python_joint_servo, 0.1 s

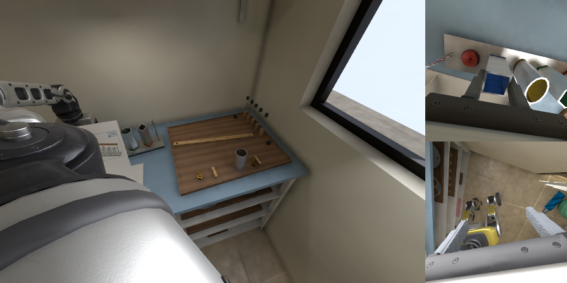R joints -4 131 43 131 -37 86 -124, 249 -205 406, 0 0 -100, 0 -100 0, 110. L joints 75 112 -110 62 -68 63 10, 91 735 104, 0 1 -100, 91 -41 -1, 41. Torso joints 463. Base. Head 43 44. Camera 100 56 540, 53 49 -69, 68 -73 0
right.servo_j([-0.069, 2.286, 0.746, 2.279, -0.645, 1.496, -2.160])
right.gripper.move(0.110)
left.servo_j([1.306, 1.947, -1.913, 1.084, -1.186, 1.101, 0.176])
left.gripper.move(0.041)
torso.move(0.463)
base.move(0.000, 0.000, 0.000)
head.move(0.751, 0.760)

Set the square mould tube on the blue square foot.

left.gripper.move(0.051)
